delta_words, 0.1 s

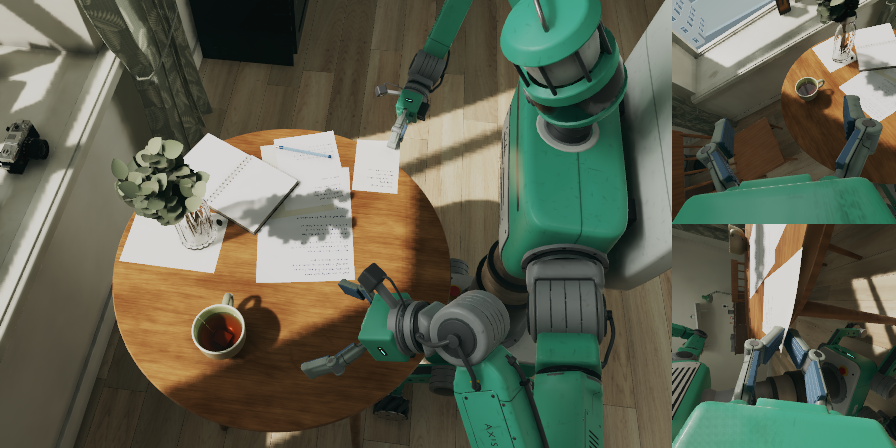R 139 1178 932, -40 34 -85, 15 94 31, 2. L -14 796 316, -79 57 23, 36 12 93, 116. Base. Camera 1184, 0 86 52, 100 0 0

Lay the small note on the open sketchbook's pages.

R up 13 away 1 tipnear 1 tipleft 1 close 2 L right 0 B500500500
